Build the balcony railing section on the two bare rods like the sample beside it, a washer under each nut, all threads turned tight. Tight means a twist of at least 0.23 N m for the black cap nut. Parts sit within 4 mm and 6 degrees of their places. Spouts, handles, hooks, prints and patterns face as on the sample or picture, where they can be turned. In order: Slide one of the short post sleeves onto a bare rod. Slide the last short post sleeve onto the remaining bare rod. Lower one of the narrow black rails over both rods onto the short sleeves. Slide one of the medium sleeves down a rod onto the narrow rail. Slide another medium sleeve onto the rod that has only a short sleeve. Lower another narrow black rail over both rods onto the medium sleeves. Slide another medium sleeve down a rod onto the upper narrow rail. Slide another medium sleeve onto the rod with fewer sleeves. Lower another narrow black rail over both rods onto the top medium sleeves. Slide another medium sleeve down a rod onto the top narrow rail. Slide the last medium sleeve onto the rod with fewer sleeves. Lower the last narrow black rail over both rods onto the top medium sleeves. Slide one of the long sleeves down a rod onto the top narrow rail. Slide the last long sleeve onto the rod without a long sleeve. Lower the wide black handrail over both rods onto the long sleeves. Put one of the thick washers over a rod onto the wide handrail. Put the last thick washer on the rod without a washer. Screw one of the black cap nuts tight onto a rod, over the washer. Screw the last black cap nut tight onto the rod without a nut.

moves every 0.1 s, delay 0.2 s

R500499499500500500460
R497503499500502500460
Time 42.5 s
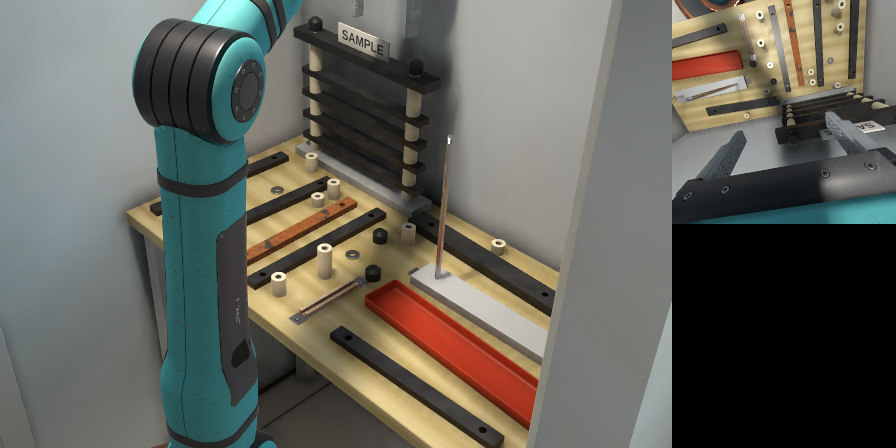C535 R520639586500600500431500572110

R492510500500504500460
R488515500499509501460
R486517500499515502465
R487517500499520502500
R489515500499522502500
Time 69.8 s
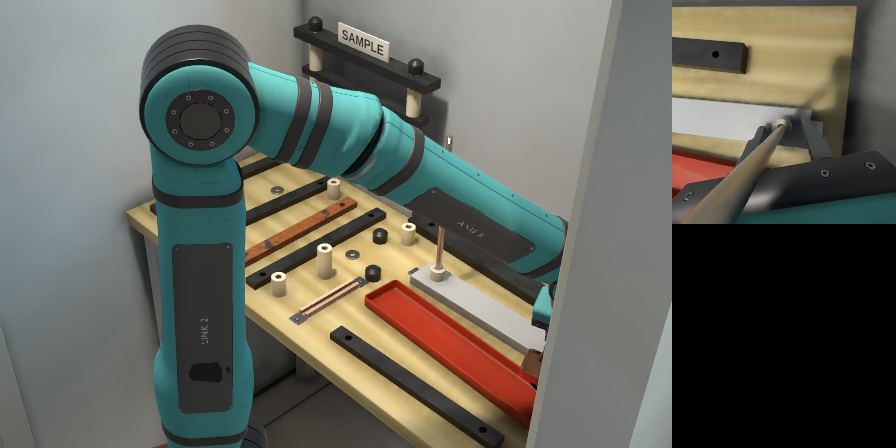C535 R590731490515593533587503451046

R484496479499509501500
R477495478499511501500
R470494479499511501500
R463493484498503501500
R460493490498494502500
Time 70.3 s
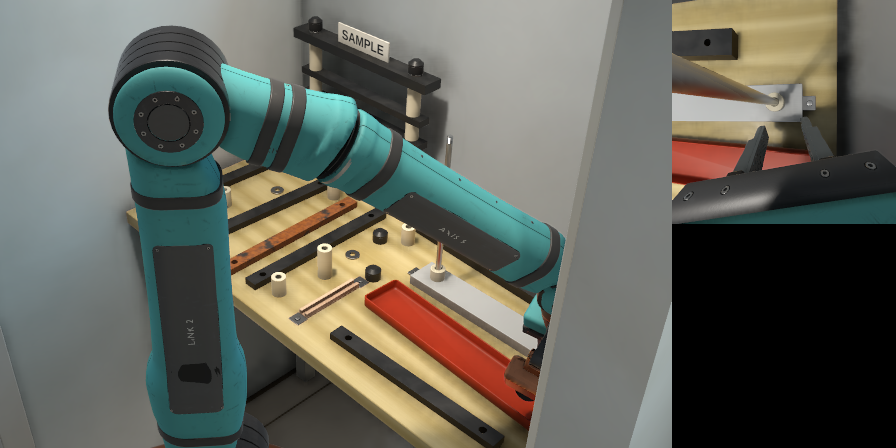C535 R584729482517594531581505441046

R461493497498485502500
R465494501499480501500
R469495504499478501500
R471495505499477501500
R472496506499477501500
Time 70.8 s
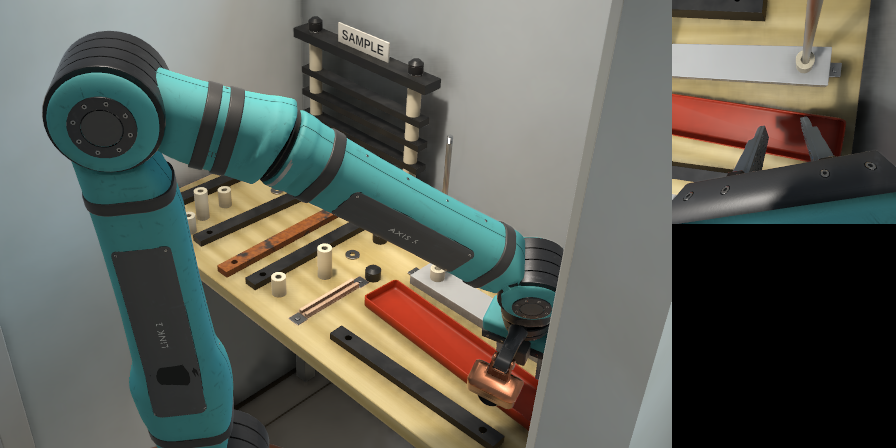C535 R568726479511594531588505453046

R473495506499477500489
R472496506499478500500
R472496506499478500500
R470496507499478501500
R470495507499477501500
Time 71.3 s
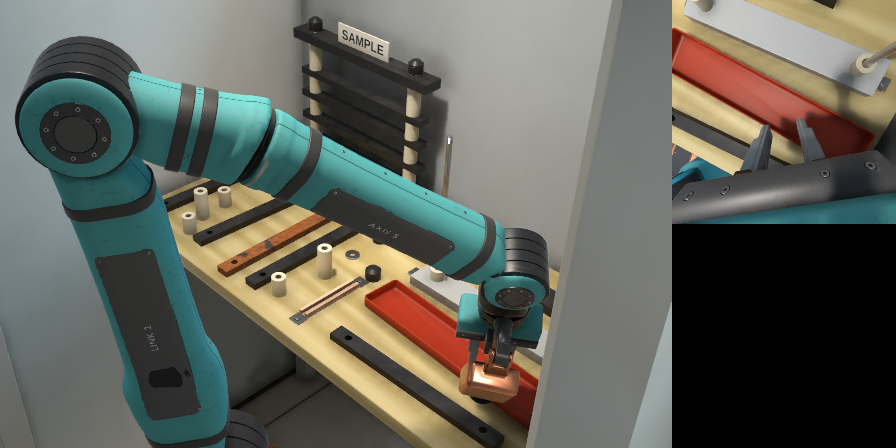C535 R555725482499595531599505487035

R468495507499477500500
R467496507499477500500
R465496507499478500500
R466496507499478500500
R466495507499478500500
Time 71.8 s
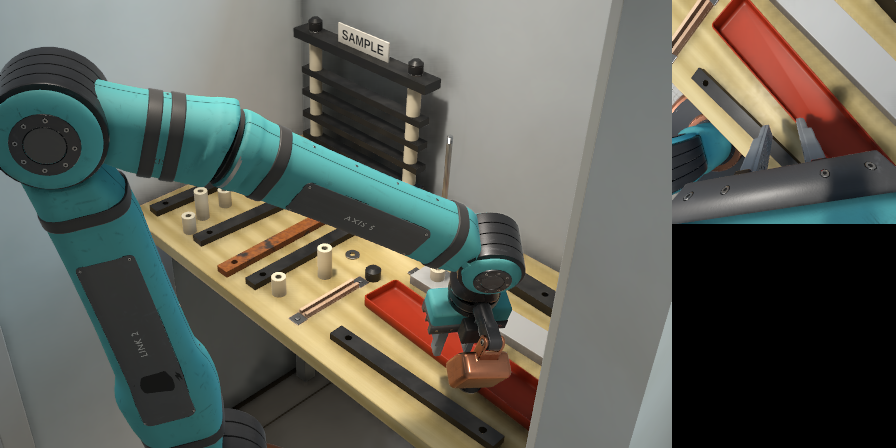C535 R542723485489596527597505522035

R467495507498477500500
R468496506498477500500
R469498506499478500500
R472500505499480499500
R477503504500483499500
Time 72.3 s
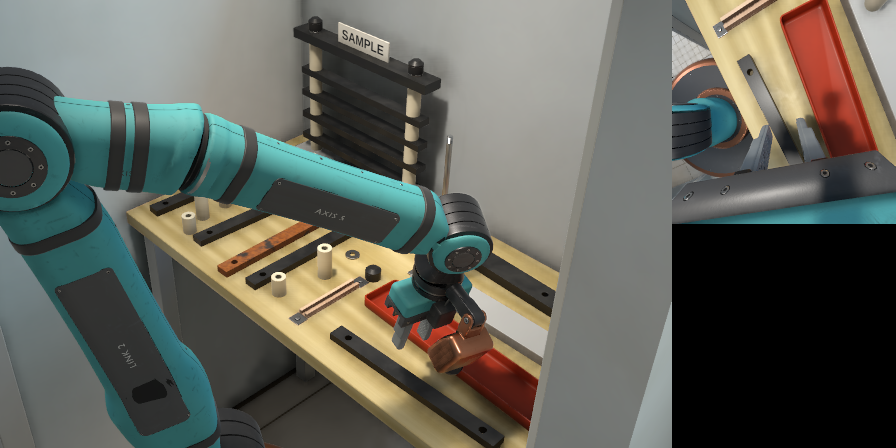C535 R527722488481596519584506554035

R485509502500489500500
R491514501500494500500
R496515501
R499513500
R500509499
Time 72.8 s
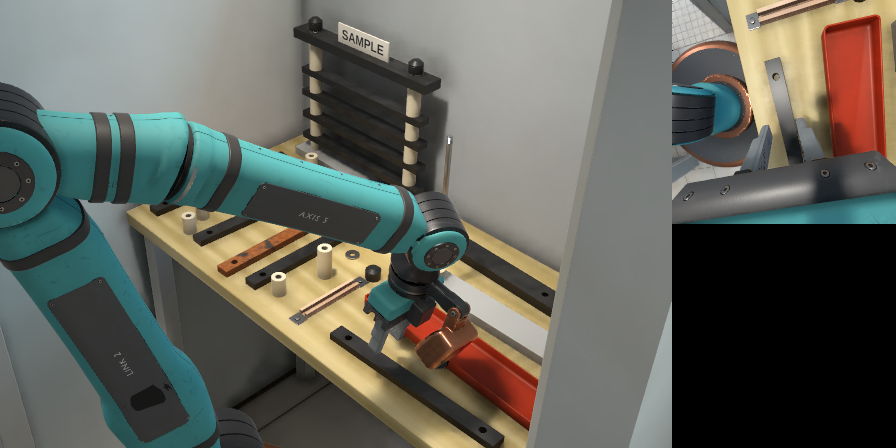C535 R519726490479597514572506570035

R500504499
hold
hold
R500509500
R500518500
R500523499
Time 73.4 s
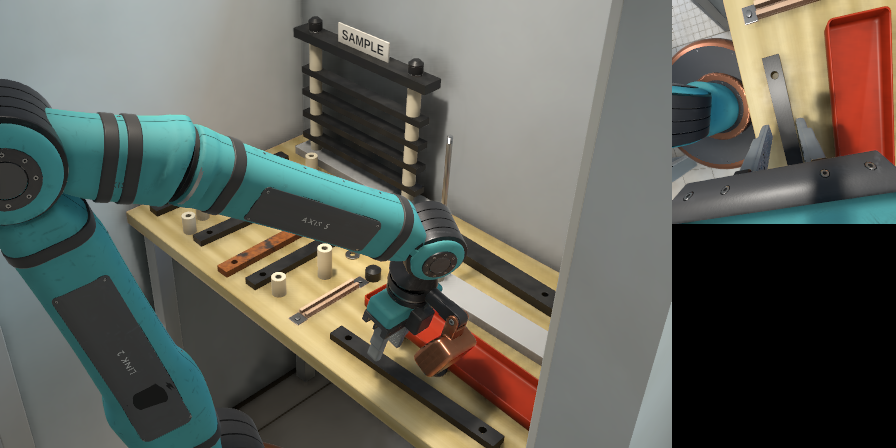C535 R519729490479597514572506570035

R500520499
R499512499
hold
hold
R500499499500500500465
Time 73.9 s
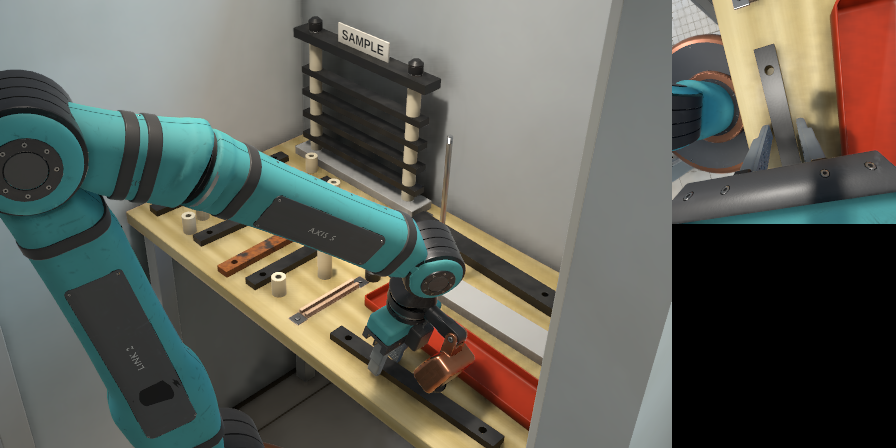C535 R519737490479597514572506570035

hold
hold
hold
R499499500
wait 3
R500489500
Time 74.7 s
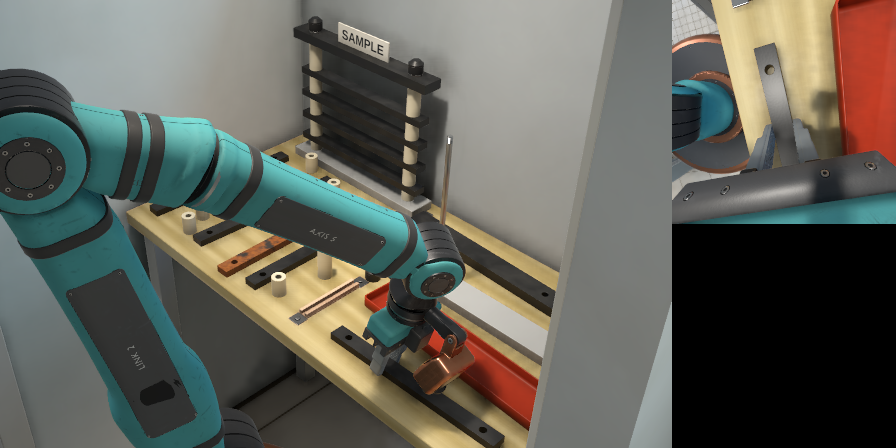C535 R519737490479597514572506570026

R502477502
R506460506
R511448510
R516440515
R518438517
R520438519
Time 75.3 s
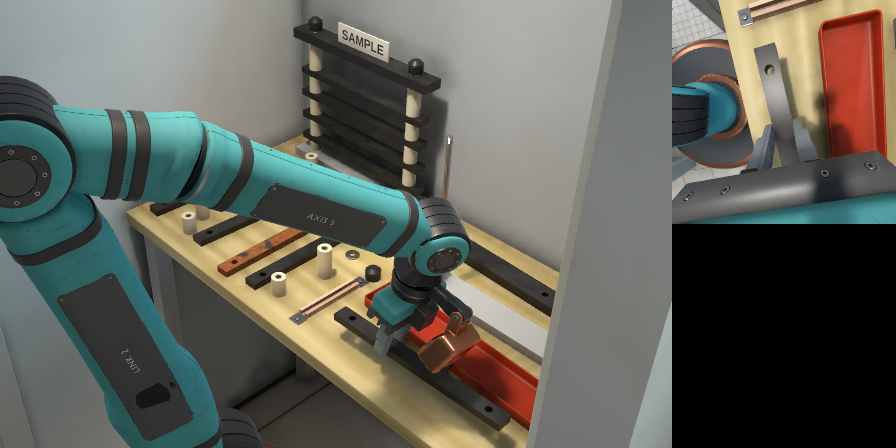C535 R521726492479597514572506570026

R521439520
R523440522500501500500
R524441523
R525442524
R526443526501501500500
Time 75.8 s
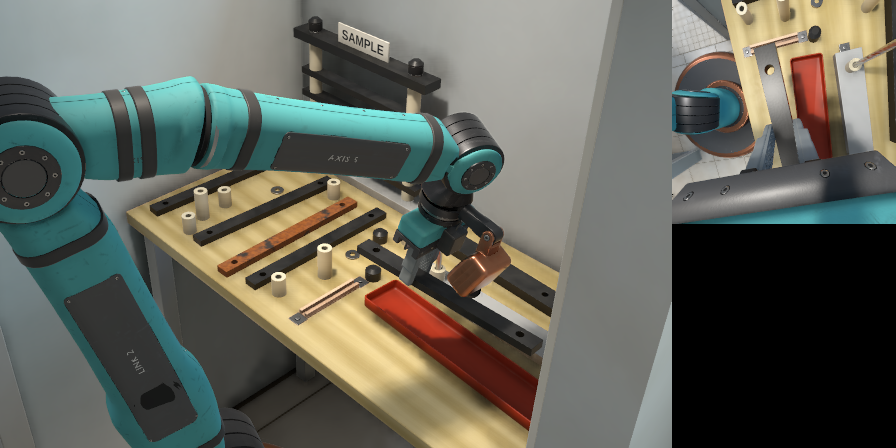C535 R530698500479597513572506569026

R528444527
R530447529
R532450531500501501500
R534455532
R532464530
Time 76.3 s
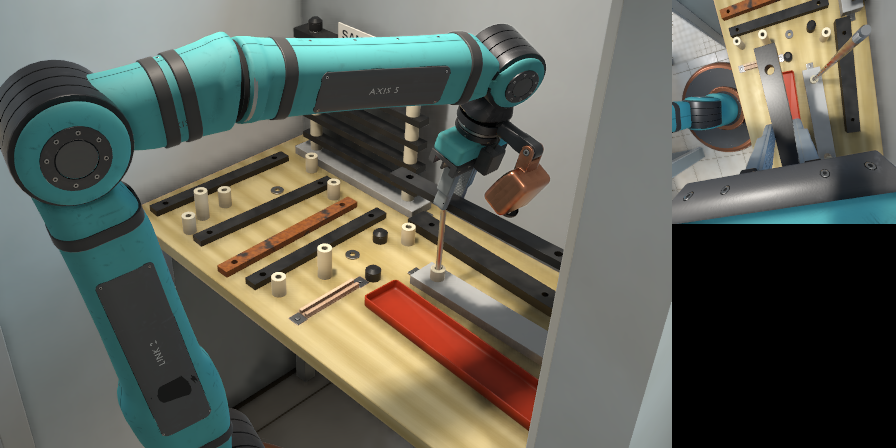C535 R543673512479597514573506568026

R528476526
R518491518
R509503510
R502506503
hold
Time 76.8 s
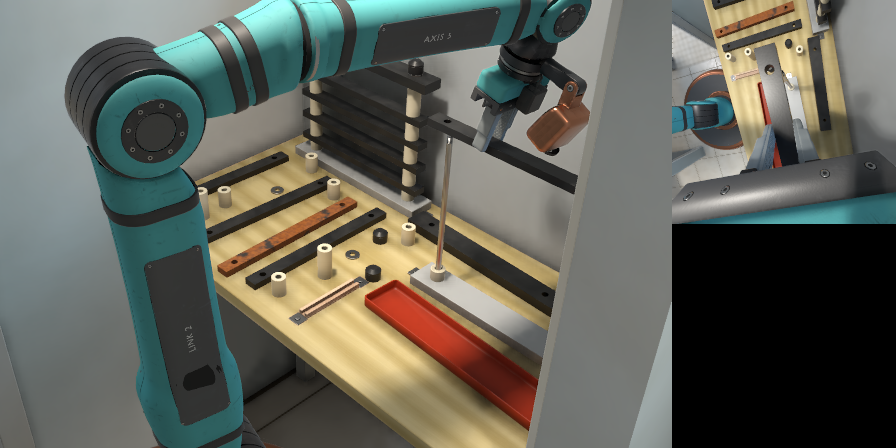C535 R556659525478597514573507568026

R500500500500500499500
hold
hold
R499502499499499501500
R499506498498499502500
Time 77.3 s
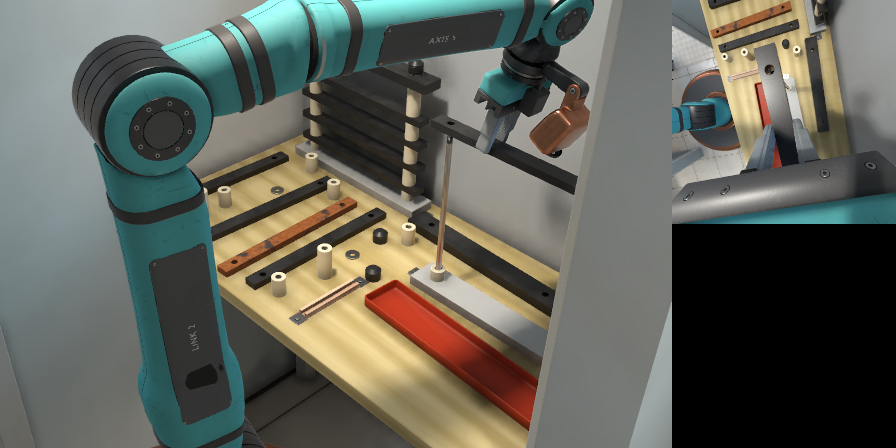C535 R557661526479597514573506568026

R500508499498499502500
R500508499
R499508500
R499509500
R500516500
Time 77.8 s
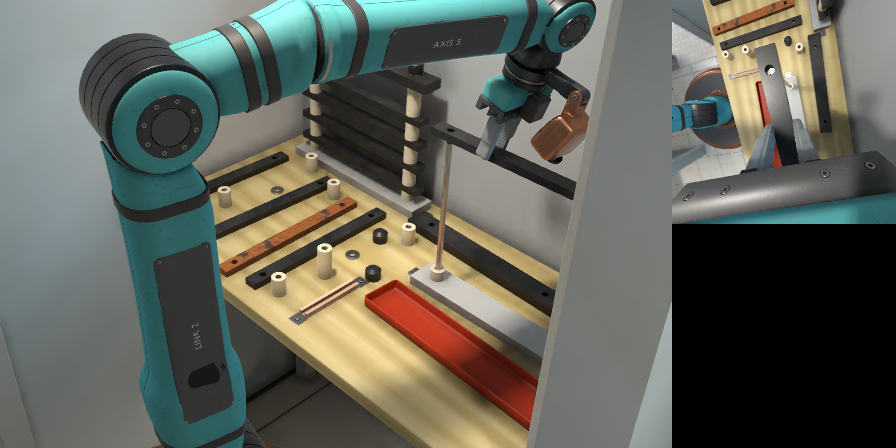C535 R557664525477596512572509568026

R500526500
R499540499501499499500
R499551499502500498500
R498559499502500498500
R499562499
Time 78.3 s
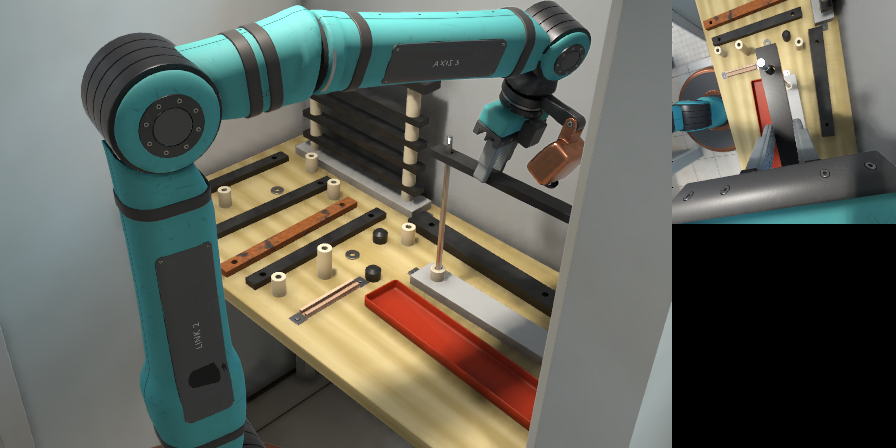C535 R557676526477596513572508569026

R499562499
R499562499
R499562499500500499500
R499561500
R499554500
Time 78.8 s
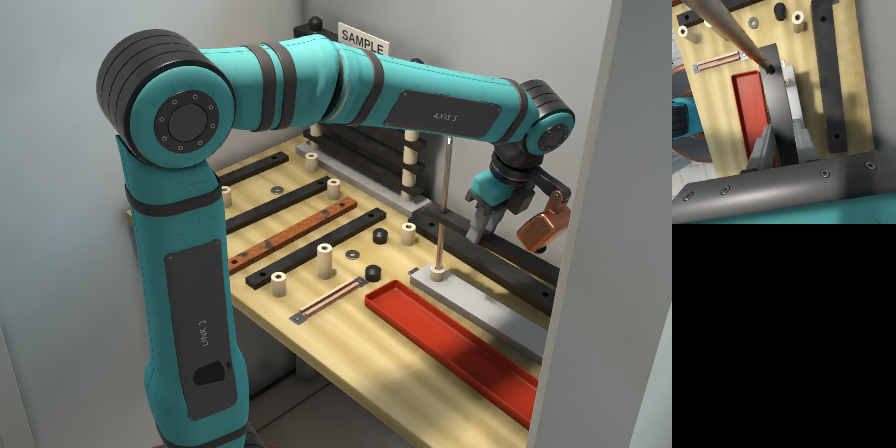C535 R557704525478596514572507569026

R499545500
R500531499
R500519499500501499521
R499509499
hold
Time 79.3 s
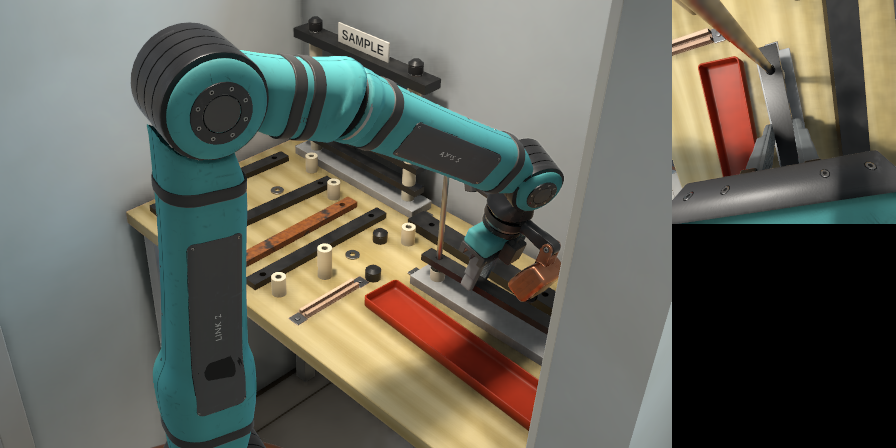C535 R557726525478597514572506569029

hold
hold
hold
R500490496
R500481490
R492474482501499500500
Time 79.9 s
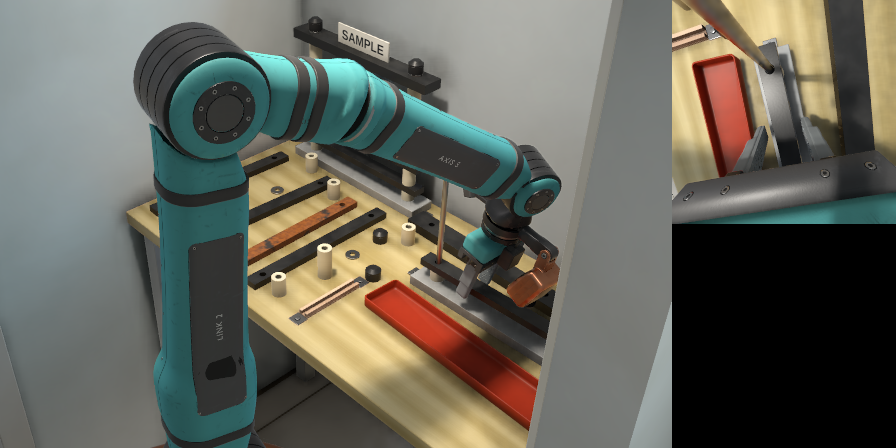C535 R557727525479597514573506568047

R480474476
R461482479502499501500
R448490488502499501500
R440497505502499501500
R440499518502499501500
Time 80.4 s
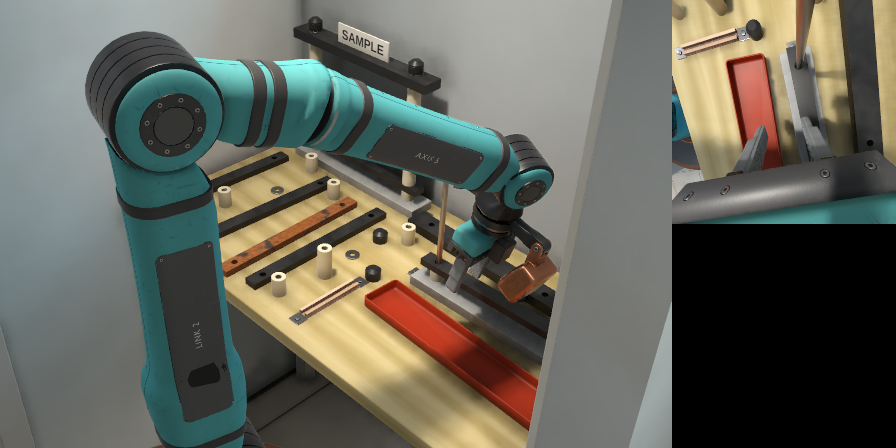C535 R549718518478596516572505569047

R443499530
R445499536502500501500
R448498541
R449497544
R451497545502500501500
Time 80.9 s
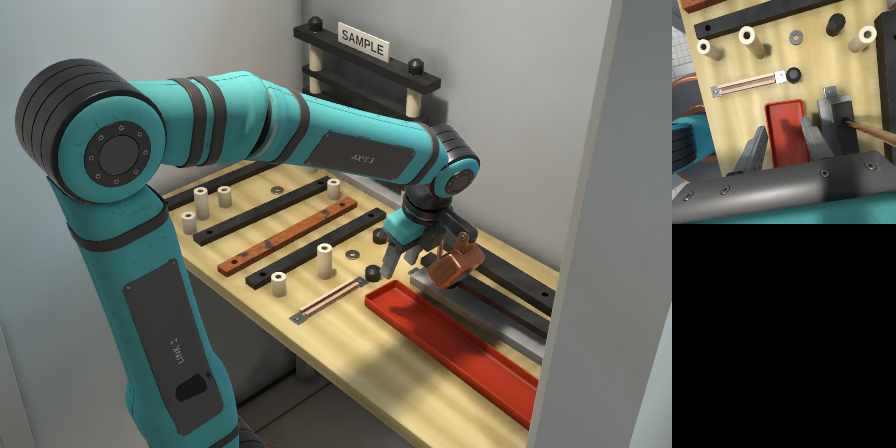C535 R523718528478596518572504570047

R451498546
R452498546502501501500
R452498547502501501494
R452498547
R452499547502500501500
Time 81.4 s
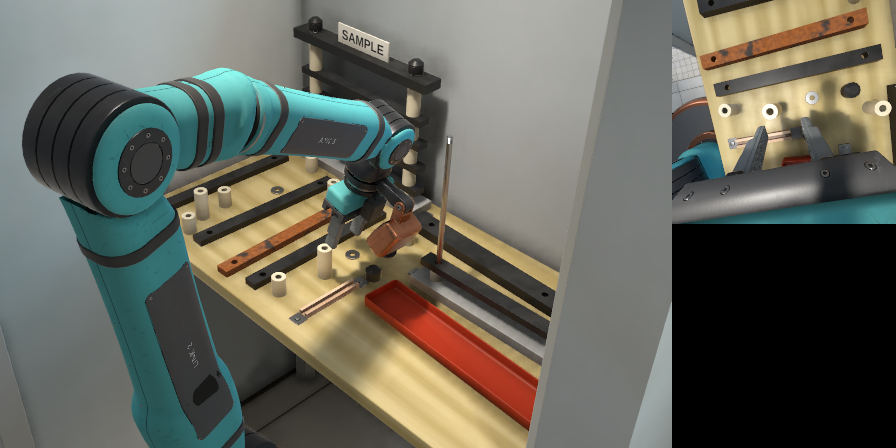C535 R502717548478596519572503569047

R452499547502500501500
R452499547503501501500
R451499547
R451499547
R452500547502500502500
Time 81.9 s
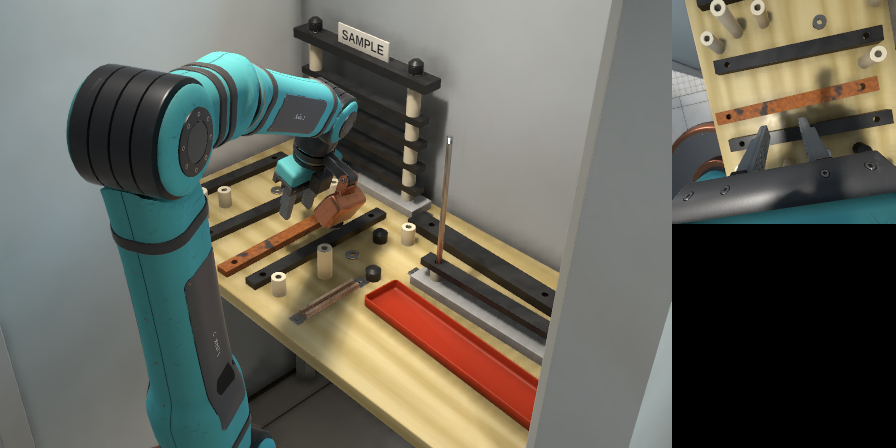C535 R481717569477595522573501569041

R452499548503500502500
R452500547
R453500547503500501500
R457503542
R463506536502501501500
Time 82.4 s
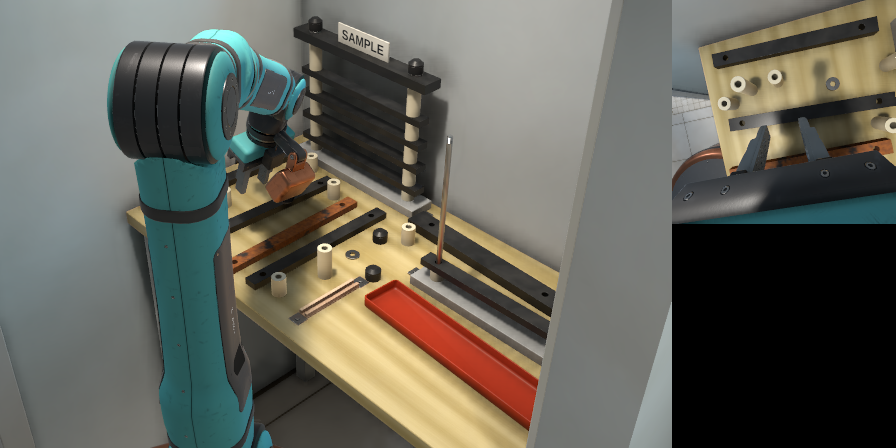C535 R460718589476594524573501569041

R475511524
R486514514
R495515505501500501500
R498513502
R500508500
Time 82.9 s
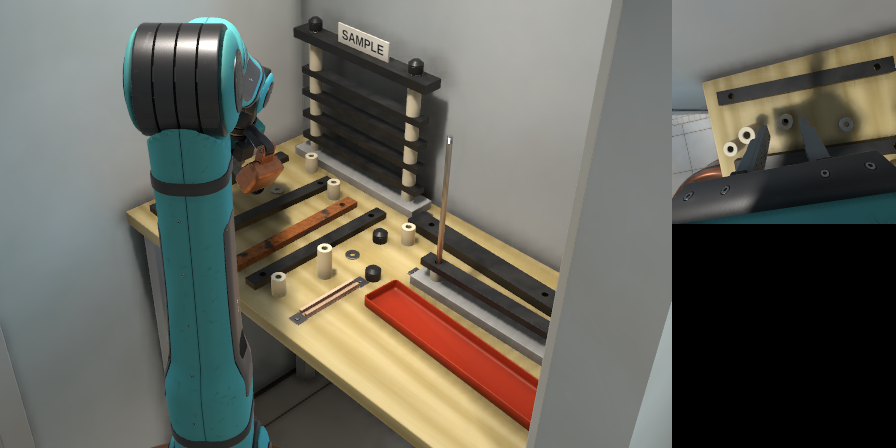C535 R447722602476594526573500568041

R500503499
hold
hold
hold
hold
hold
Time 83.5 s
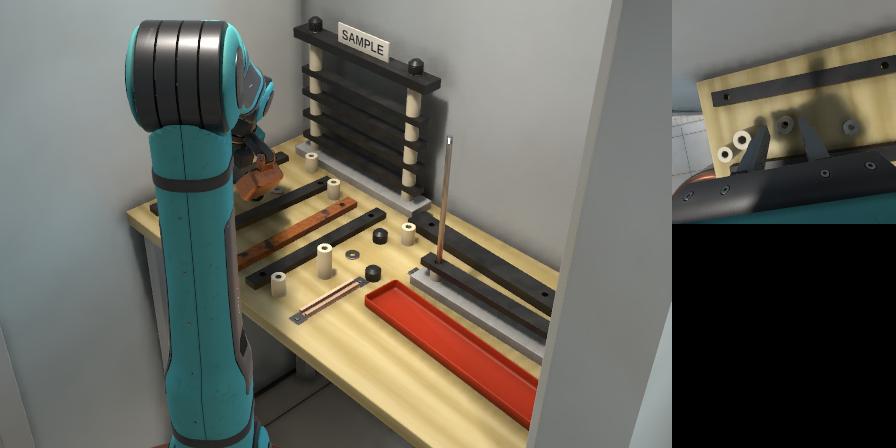C535 R447725602476593526573500568041

hold
R501498499
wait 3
R500505498
R500513498
R500520498
R500522499
R500519499
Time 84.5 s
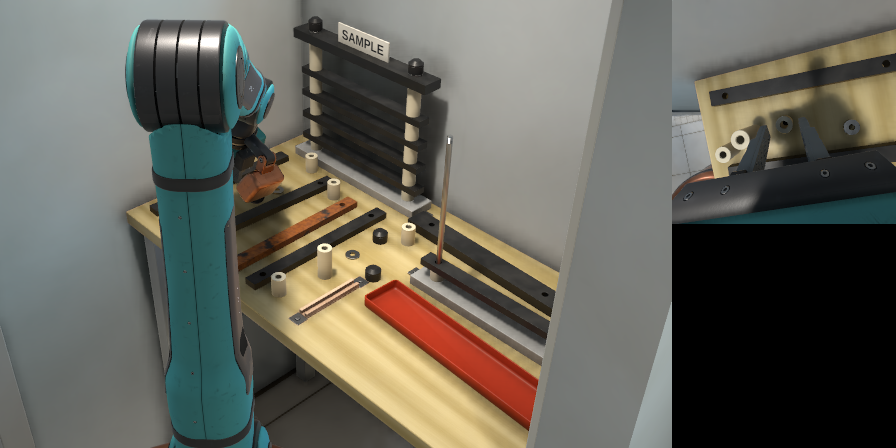C535 R447727602476593526573500568041

R500514499
R500506499
hold
R500499499
R500499499500500500460
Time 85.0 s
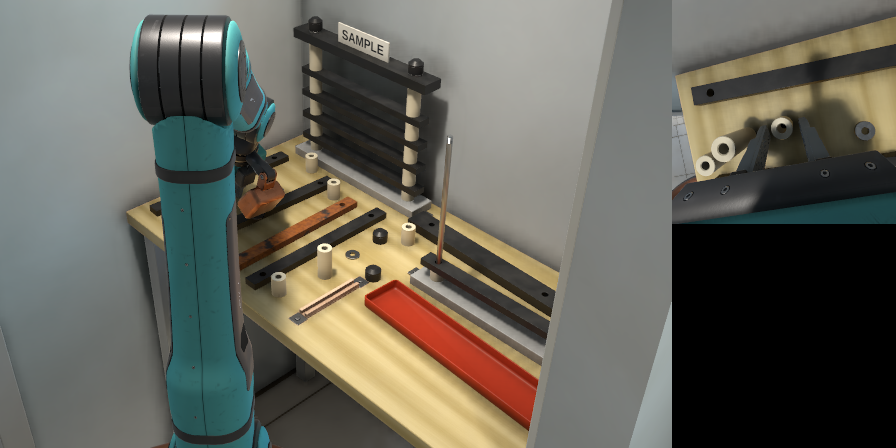C535 R447735602475593526573500568041

hold
hold
hold
hold
hold
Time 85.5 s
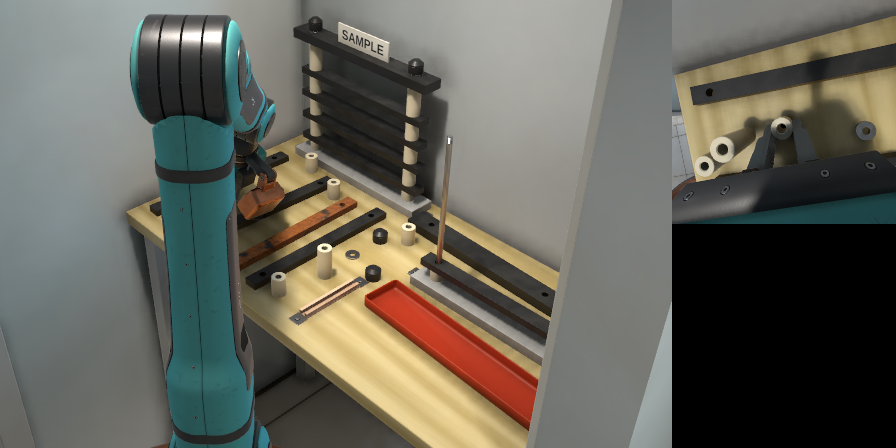C535 R448735602476593526573500568024

R502489498
R505478496
R513463490
R522454484
R530449479
R535449477
R538450476
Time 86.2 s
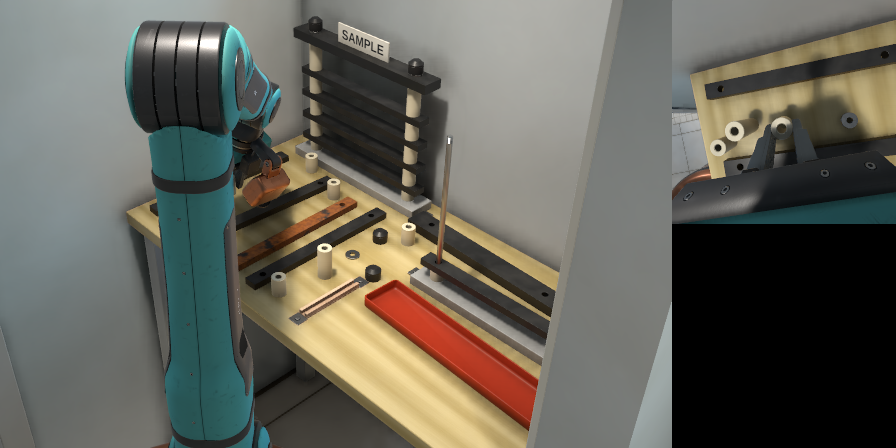C535 R451725599475593526573500568024

R539452474
R540453473
R541454472
R542455472
R544457471
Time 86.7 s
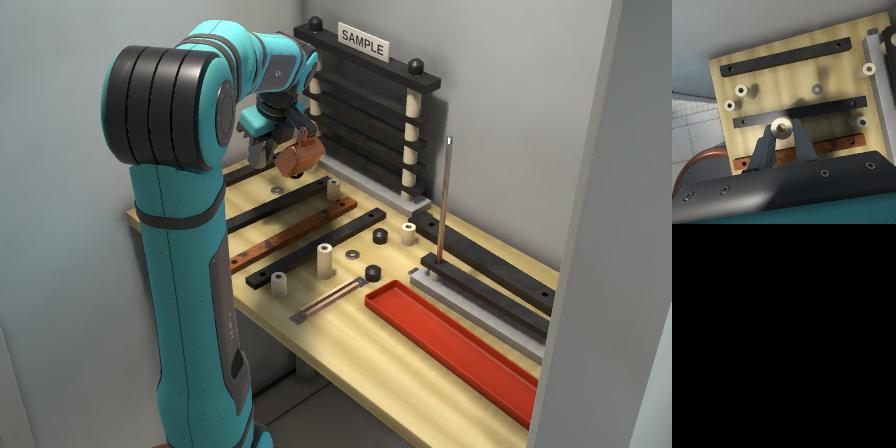C535 R468703588475593526573500568024

R545459471
R546461470
R547463469
R548465468
R549467468
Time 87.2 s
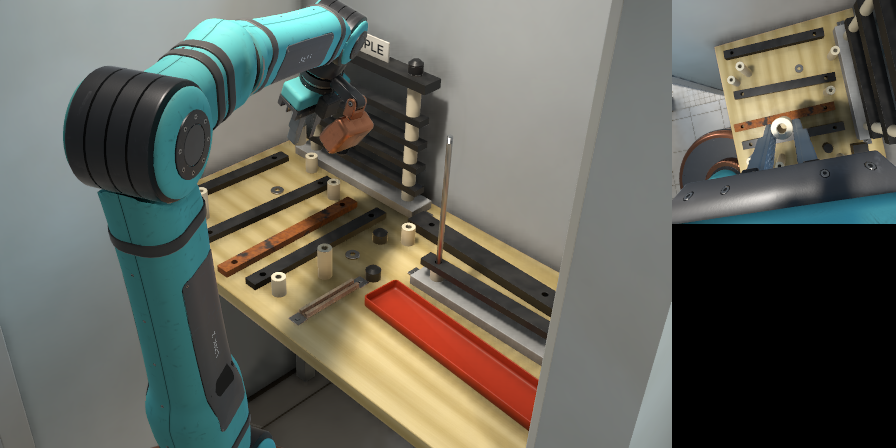C535 R487684576475593527573500568024

R550470467
R551472467
R552474466
R552475466
R553476466
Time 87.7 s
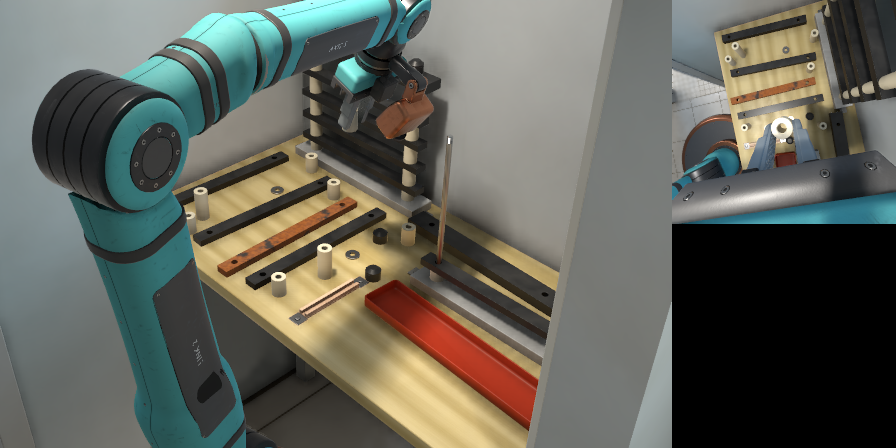C535 R509670561475593527573500568024

R553477466
R553479466
R548484469
R541490473
R527499482
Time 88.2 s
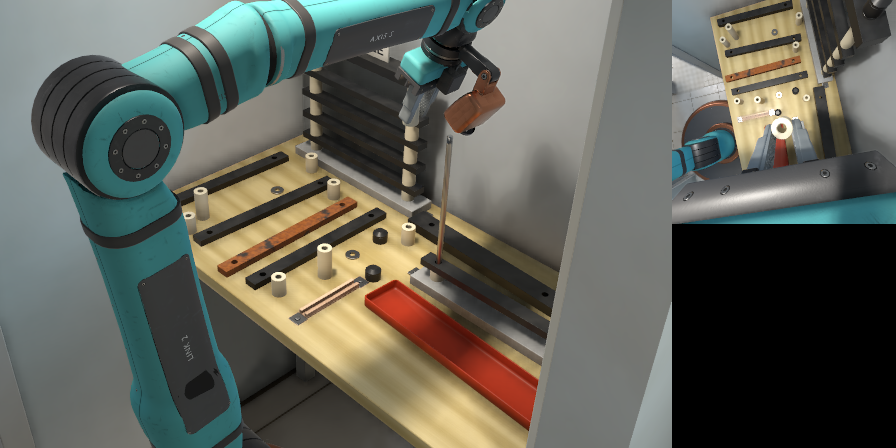C535 R532660546475593527573500568024

R515506490
R505507496
hold
hold
hold
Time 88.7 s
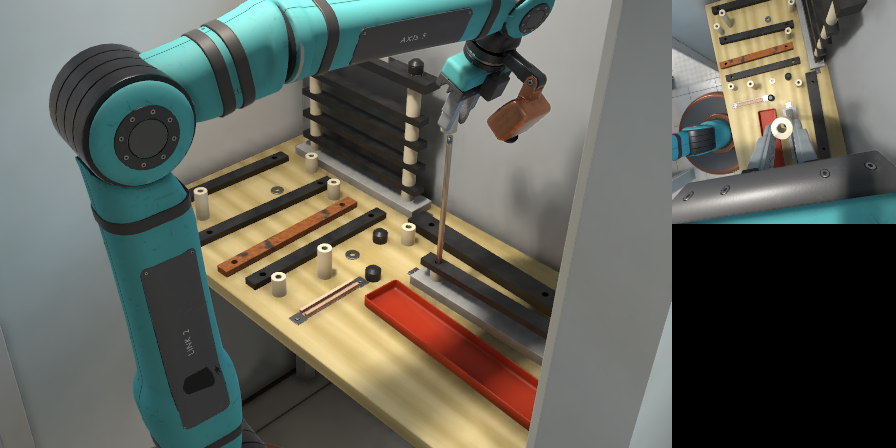C535 R544659539475593526573500568024

hold
hold
hold
R499500500
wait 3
R500501499
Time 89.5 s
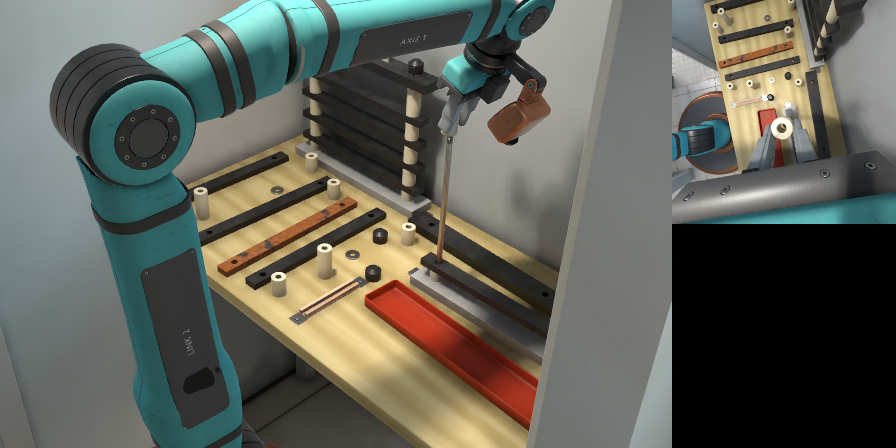C535 R544660539475593526573500568024

R500505499
R500508499
R500511499
R499518499
R499528499
R499540499
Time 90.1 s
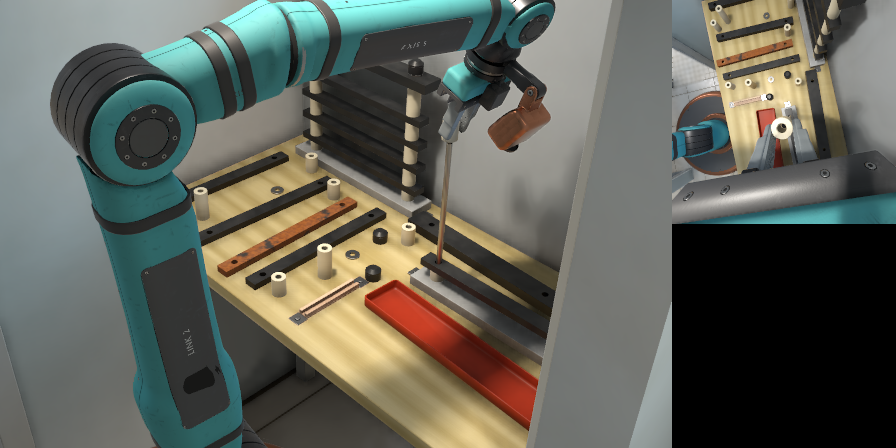C535 R545663539475593526573500568024

R499551499
R499558500
R499560500
R499560499
R499560499
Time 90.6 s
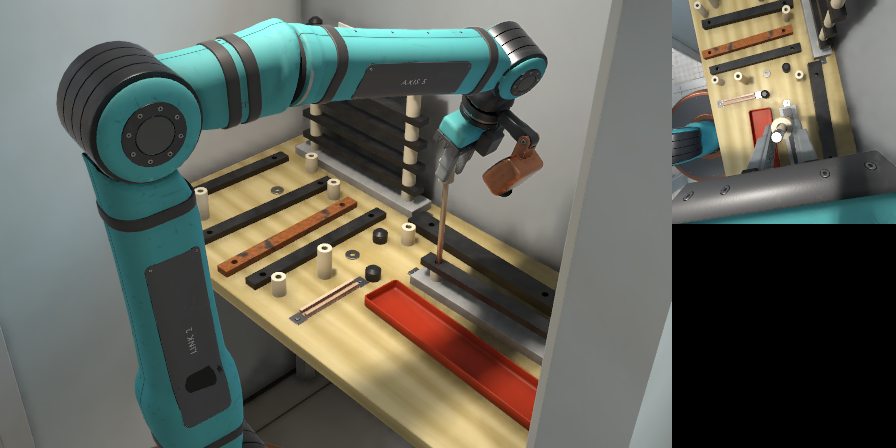C535 R545684539475593526573500568024

R499560499
R499559499
R499552499
R499542499
R499529499
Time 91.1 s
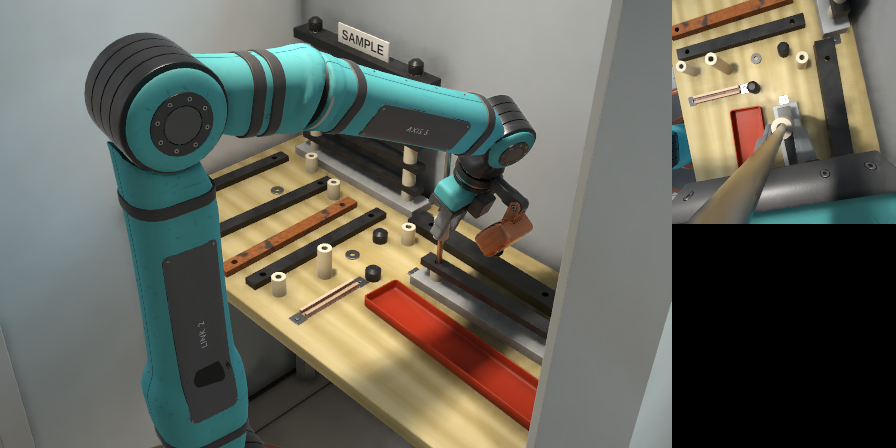C535 R545711539475593526573500568024

R499518499500500500522
hold
hold
R500499500
hold
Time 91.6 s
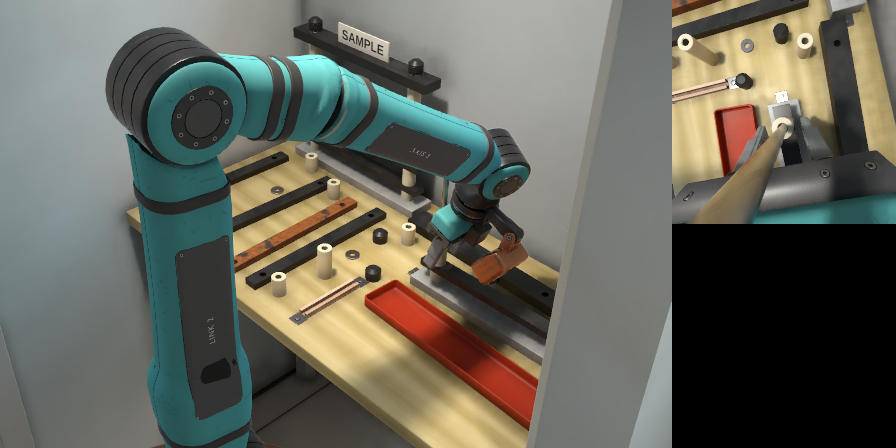C535 R544722539475593526573500568046

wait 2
R501496502499500501500
R504493503497500503500
R508493500
R511495494
R515497485
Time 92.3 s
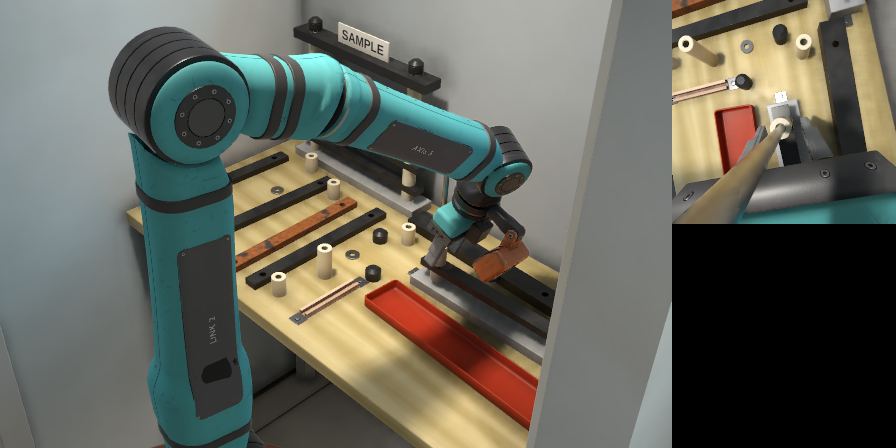C535 R545721539474593525573502568046

R518497477
R516497467500498500500
R508497459500497500500
R488496459500493499500
R467496465500490499500
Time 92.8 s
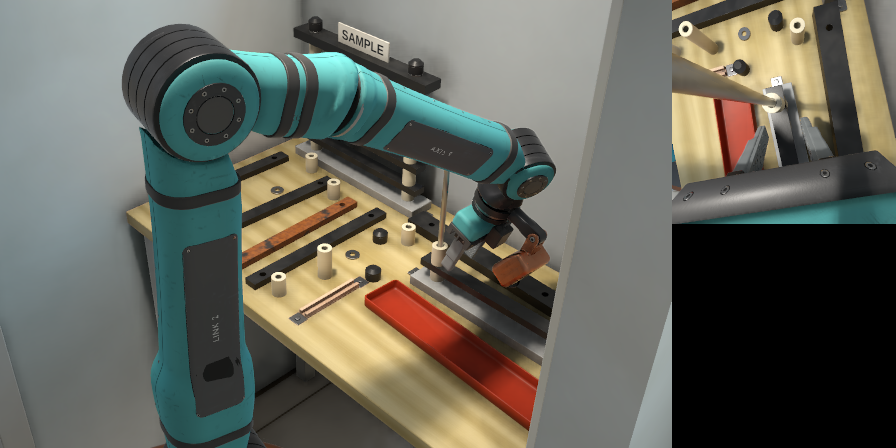C535 R552720532472593524573504568046

R448496479500486499500
R437497491500484499495
R433497502501483499500
R433497508501483500500
R434497513501483500500
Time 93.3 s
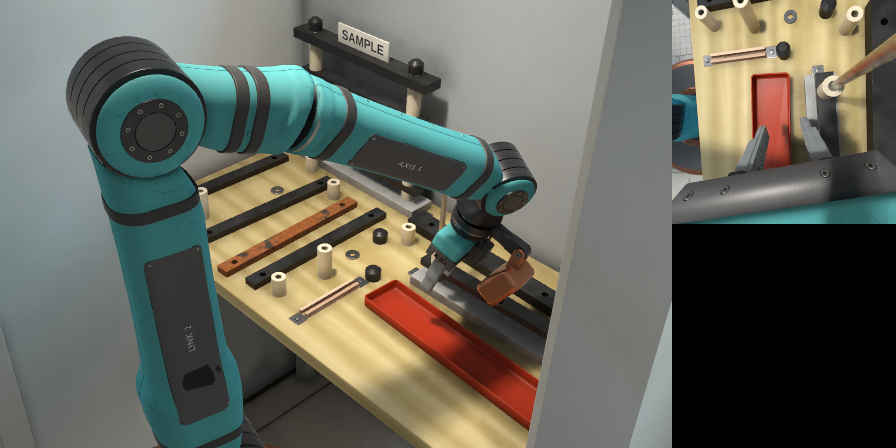C535 R538719519470593520561503579041

R434497516501483500500
R434497518501483500500
R435497519501484500500
R435498520501484500500
R436499520501485501500
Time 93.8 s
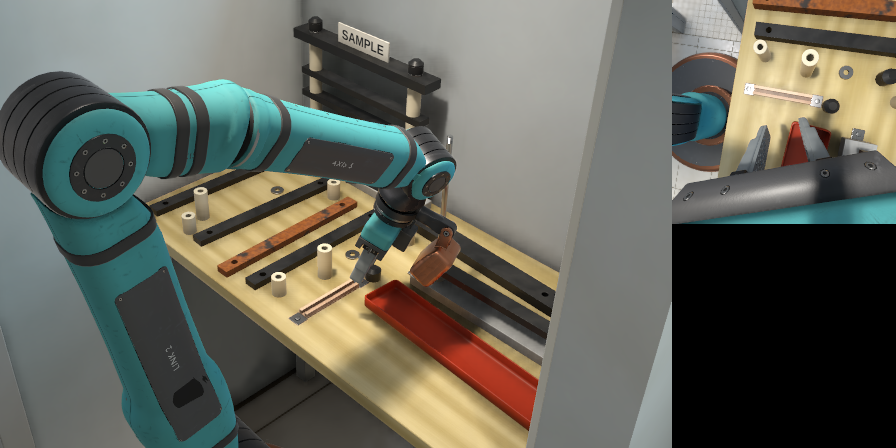C535 R508718525467594512538501592041

R442501518502486501500
R450505515502488501500
R466510510501492501500
R481514505
R493516502
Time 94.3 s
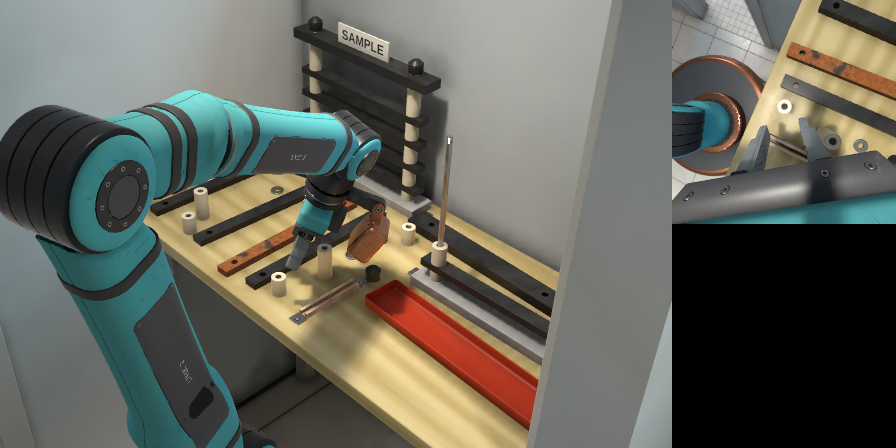C535 R482718533465594505516500599041

R498514501
R499509500
hold
hold
hold
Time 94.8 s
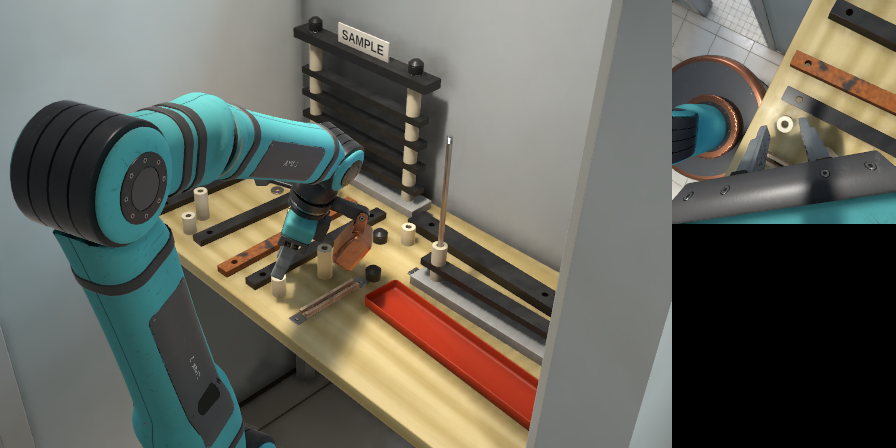C535 R477725535464593504513500599041

R500506500
R499513500
R499520500
R499522499
R500520499
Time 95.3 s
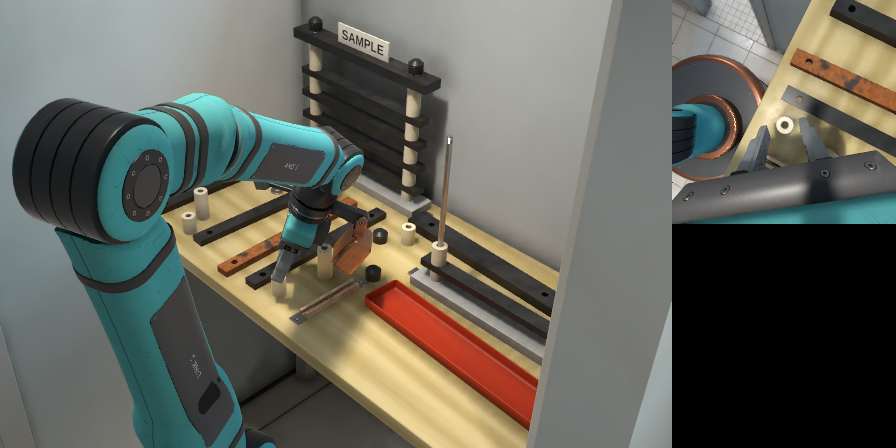C535 R477727535464593504513500599041

R500515499
hold
R499503499
hold
R500500499500499500460
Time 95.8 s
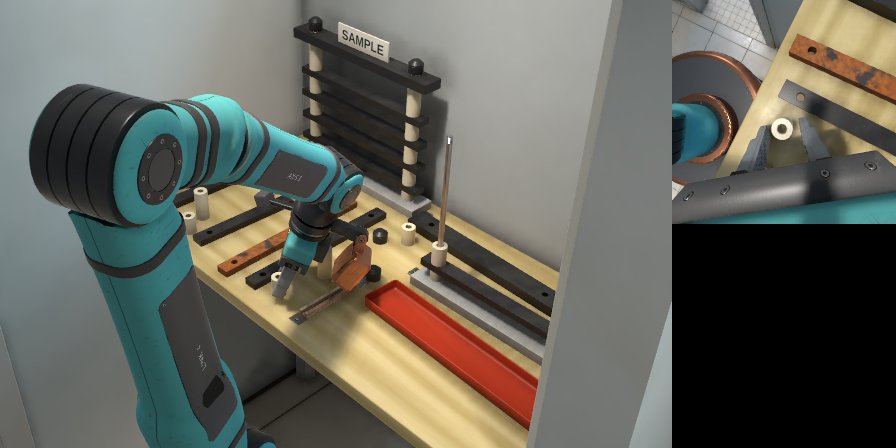C535 R477735535464593504513500599041

R500499500
hold
hold
hold
hold
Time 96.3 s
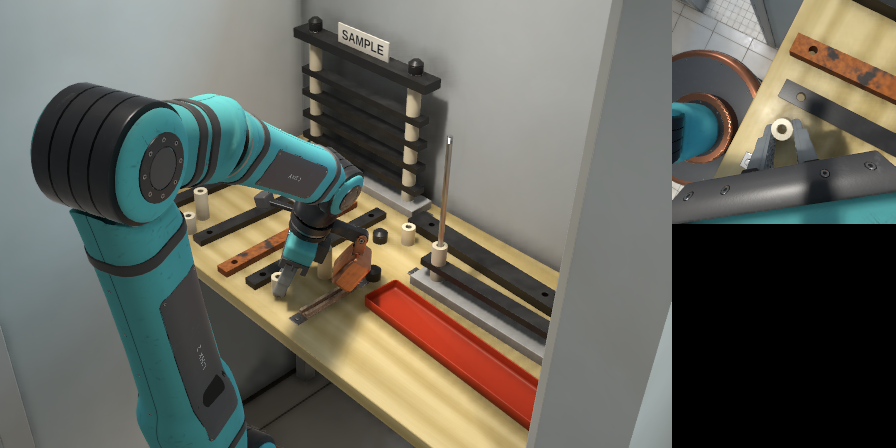C535 R477735535464593504512500599024

R501489498
R503477496500498500500
R509462492501493500500
R515451488501489500500
R521445484500485500500
R525442481499483500500
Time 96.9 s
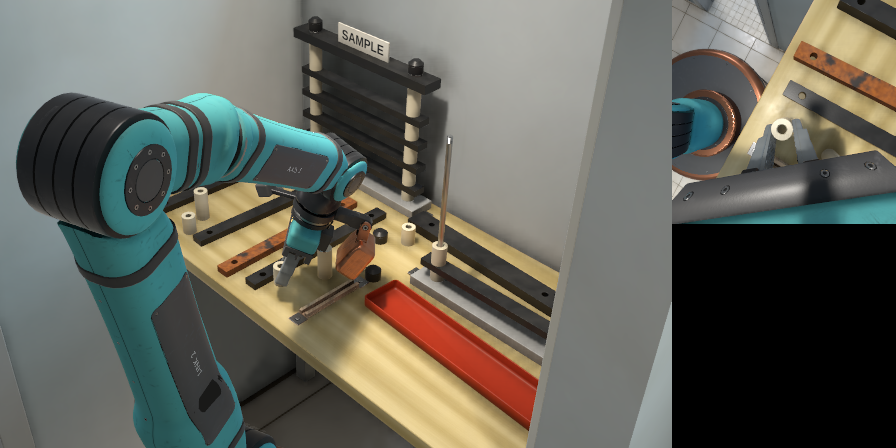C535 R479727533464593503507500600024

R528443480499481500500
R530443479500481500500
R532444479500481500500
R533445478500482500500
R536447479499482500500
